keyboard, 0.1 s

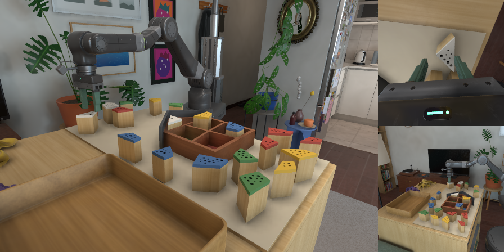R -359 242 841, 0 100 0, -86 0 51, 58. Base. Camera 354, 1 35 94, 100 -2 0

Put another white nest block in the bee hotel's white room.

> a2 f1
